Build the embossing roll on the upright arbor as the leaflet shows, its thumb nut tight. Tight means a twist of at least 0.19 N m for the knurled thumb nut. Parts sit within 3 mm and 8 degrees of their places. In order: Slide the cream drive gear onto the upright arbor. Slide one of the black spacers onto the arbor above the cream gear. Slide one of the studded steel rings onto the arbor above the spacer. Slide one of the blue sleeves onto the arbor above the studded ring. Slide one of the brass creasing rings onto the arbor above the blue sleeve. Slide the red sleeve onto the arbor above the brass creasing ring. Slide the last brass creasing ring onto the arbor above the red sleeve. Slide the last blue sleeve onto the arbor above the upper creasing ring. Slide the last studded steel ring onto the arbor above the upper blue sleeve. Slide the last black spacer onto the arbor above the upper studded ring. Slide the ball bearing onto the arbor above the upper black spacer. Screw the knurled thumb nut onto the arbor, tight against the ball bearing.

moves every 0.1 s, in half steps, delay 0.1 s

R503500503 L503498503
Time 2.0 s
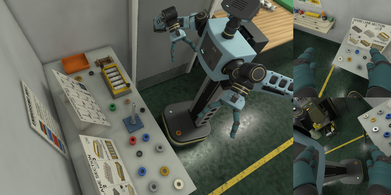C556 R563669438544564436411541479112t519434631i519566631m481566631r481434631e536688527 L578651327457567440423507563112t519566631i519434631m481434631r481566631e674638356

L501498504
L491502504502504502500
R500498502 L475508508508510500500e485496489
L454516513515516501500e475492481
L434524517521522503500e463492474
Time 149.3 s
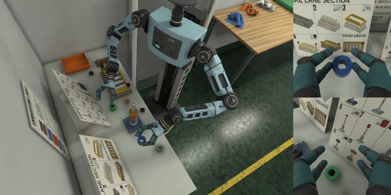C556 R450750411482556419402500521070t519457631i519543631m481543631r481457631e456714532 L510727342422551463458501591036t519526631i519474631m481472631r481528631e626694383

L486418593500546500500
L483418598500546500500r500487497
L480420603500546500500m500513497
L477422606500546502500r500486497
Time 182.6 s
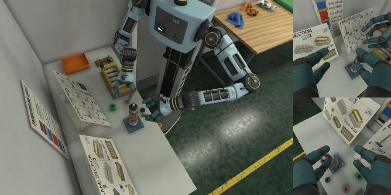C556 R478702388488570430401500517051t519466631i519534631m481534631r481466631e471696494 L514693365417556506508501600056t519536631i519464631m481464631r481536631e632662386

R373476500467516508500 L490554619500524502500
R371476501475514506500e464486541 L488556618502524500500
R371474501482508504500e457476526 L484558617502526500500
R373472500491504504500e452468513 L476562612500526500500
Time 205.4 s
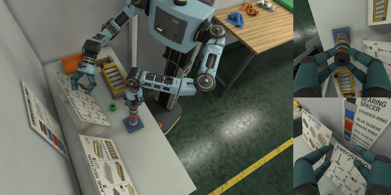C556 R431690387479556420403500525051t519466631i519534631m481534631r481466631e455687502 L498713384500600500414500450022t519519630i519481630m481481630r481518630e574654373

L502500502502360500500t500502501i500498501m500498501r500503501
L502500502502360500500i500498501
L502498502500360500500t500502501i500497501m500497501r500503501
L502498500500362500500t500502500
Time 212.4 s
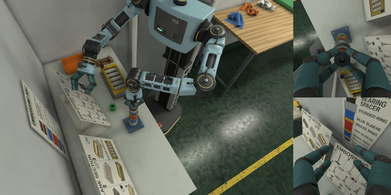C556 R431690387479556420403500525051t519466631i519534631m481534631r481466631e455687502 L498714384500600500402500481017t519516630i519484630m481484630r481517630e573652373

L502498502500404502500
L502500502500374500500t500502500i500497500m500497500r500502500
L502500500502364500500t500502501m500497501r500503501e497506503
L502500502502362500500t499503501i500498501m500497501
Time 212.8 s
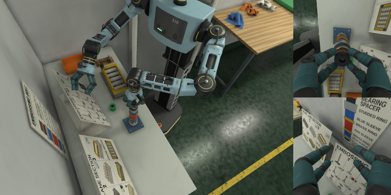C556 R431690387479556420403500525051t519466631i519534631m481534631r481466631e455687502 L498714384500600500429500430024t519519630i519480630m481481630r481520630e574654373

L502500502502362500500m500497501
L502498502500362500500
L500498502500362500500i500499500r500501500
L502498502500362500500t500501500
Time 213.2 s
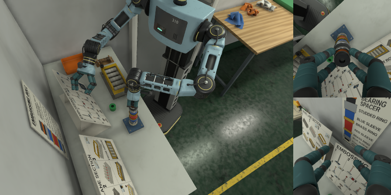C556 R431690387479556420403500525051t519466631i519534631m481534631r481466631e455687502 L498714384500600499507499400028t518522631i519478631m481478631r481522631e574656374

L502500502502362502500
L502500502502362502500e499512504
L502500502502362502500
L500498502500362500500
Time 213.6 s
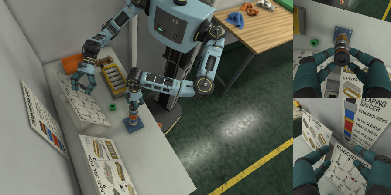C556 R431690387479556420403500525051t519466631i519534631m481534631r481466631e455686502 L498714384500600500580500440029t518523631i519477631m481478631r481522631e574659375

L502498502500362500500
L502498502500362500500
L502500502500362502500
L502500502502362502500e499516506
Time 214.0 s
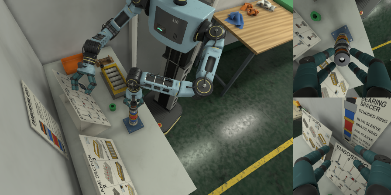C556 R431690387479556420403500525051t519466631i519534631m481534631r481466631e455686502 L498714384500600499598500522029t518523631i519477631m481478631r481522631e574663376

L502500502502362502500
L502498502500362502500
L502498502500362500500
L502498502500362500500
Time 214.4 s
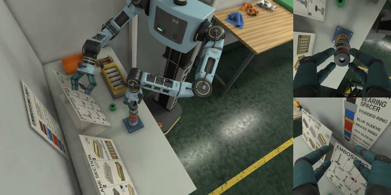C556 R431690387479556420403500525051t519466631i519534631m481534631r481466631e455687502 L498714384500600500547500588029t518523631i519477631m481478631r481522631e574666378

L502500502502362500500
L502500502500362502500e497522513
L502500502500362502500
L500498502500362500500
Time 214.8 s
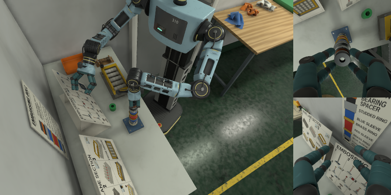C556 R431690387479556420403500525051t519466631i519534631m481534631r481466631e455686502 L498714384500600500464500593029t518523631i519477631m481478631r481522631e574671380

L502498502502370500500
L502500502500410500500e494512510
hold
hold
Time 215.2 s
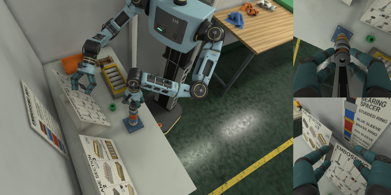C556 R431690387479556420403500525051t519466631i519534631m481534631r481466631e455686502 L498714384500600500412500548029t518523631i519477631m481478631r481522631e573674382

L502498502500498500500
hold
hold
L500498502500504500500t500496500i500505500m500505500r500495500
L500498500500508500500
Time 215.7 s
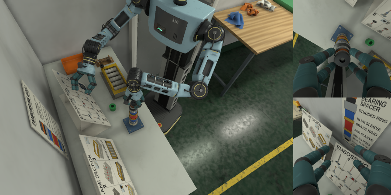C556 R431690387479556420403500525051t519466631i519534631m481534631r481466631e455686502 L498714384500600500411500546029t518523631i519477631m481478631r481522631e573674382

L502500500500512500500t500496500i500505500m500505500r500495500
L502500502500512500500t500496500i500504500m500504500r500496500
L502500502500512500500t500495498i500508497m500509497r500491497
L502498502500518500500t500489495i500518492m500518492r500481492
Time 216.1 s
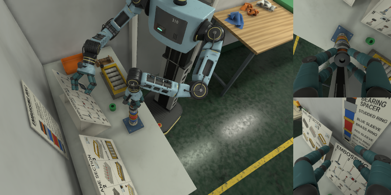C556 R431690387479556420403500525051t519466631i519534631m481534631r481466631e455686502 L498714384500600500414500552018t518517631i519483631m481483631r481517631e573673382

L502498502498554500500t500493497i500512495m500512495r500487495
L502498502498596500500t500494498i500511496m500512495r500488495
L502498502498626500500t500494498i500511496m500512495r500487495
L502498502500636500500t500492498i500514495m500515494r500485494
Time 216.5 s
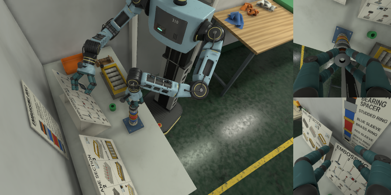C556 R431690387479556420403500525051t519466631i519534631m481534631r481466631e455686502 L498714384500600499441501581012t519514629i519486630m481486630r481514630e573671381

L502498502500636500500t500491497i500516493m500516493r500483493e502472483
L502498502500638500500t500490496i500517492m500517492r500482492
L502498502498638500500t499492497i500515494m500515494r500484493
L502498502498638500500t499493497i500513494m500513494r500486494
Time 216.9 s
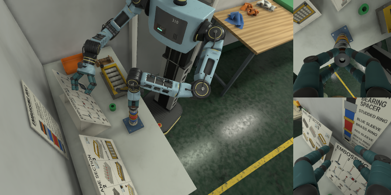C556 R431690387479556420403500525051t519466631i519534631m481534631r481466631e455687502 L498714384500600500522500598010t519513629i519487630m481487630r481513630e574667378

L502498502498638500500t499494498i500512495m500512495r500487495
L502498502500638498500t499495498i500511495m500511495r500488495
L502498502500638498500i500511496m500511496r500489496e496474491
L502498502500636498500t499495499i500510496m500510496
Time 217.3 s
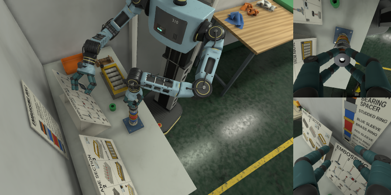C556 R431690387479556420403500525051t519466631i519534631m481534631r481466631e455687502 L498714384500600500588500547011t519513629i519486630m481487630r481513630e574663376

L502498502500636500500
L502498502498638500500r500489496
L502498502498638500500t500496498m500510496r500490496
L502498502498638500500t500497499i500508497m500508497r500491497
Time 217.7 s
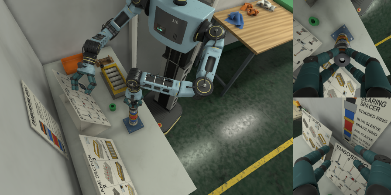C556 R431690387479556420403500525051t519466631i519534631m481534631r481466631e455687502 L498714384500600500593500465011t519514630i519486630m481487630r481514630e574660375

L502498502498638500500i500507498m500507497r500493497e497480495
L502498502498638500500t499498499
L504498501498638498500
L502498502498638498500
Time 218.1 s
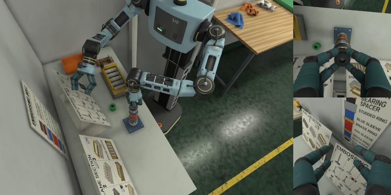C556 R431690387479556420403500525051t519466631i519534631m481534631r481466631e455686502 L498714384500600500534500406012t519514630i519486630m481486630r481514630e574657374

L502498502498638500500t499496499i500508497m500508497r500491497
L502498502500638500500i500510496m500510496r500490496
L502498500500638500500t500495499m500511496r500489496e497482497
L502498500498638500500t500495498m500510496
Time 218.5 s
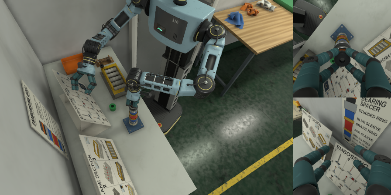C556 R431690387479556420403500525051t519466631i519534631m481534631r481466631e455686502 L498714384500600500451500413012t519514630i519487630m481487630r481514630e574654374

L502498502498638500500r500490496
L502498502498630500500t499497499i500508497m500508497r500491497
L502498500498590500500i500507497r500492497
Lm500507497
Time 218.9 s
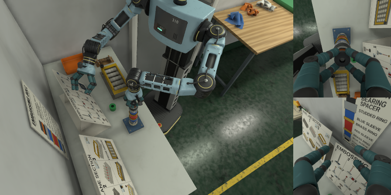C556 R431690387479556420403500525051t519466631i519534631m481534631r481466631e455686502 L498714384500600500403500476011t519514630i519486630m481487630r481514630e573652373

hold
L502498502500502500500i500507498
Lt500498499i500505498m500506498r500494498
Lt500499500i500504499m500504499r500496498
L502498502500496500500t499501500i500501499m500501499r500499499
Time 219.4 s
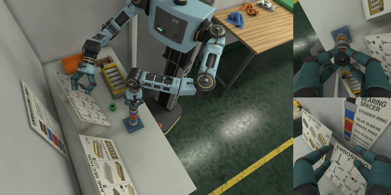C556 R431690387479556420403500525051t519466631i519534631m481534631r481466631e455686502 L498714384500600499401500487012t519514630i519486630m481486630r481514630e573652373

L502498502500492500500t499505501i500496500m500496500r500504500
L502498502500490500500t499507501i500492501m500492501r500507501
L502498502500482502500t500507501i500492501m500492501r500508501
L502500502500446502500i500493501m500493501r500507501
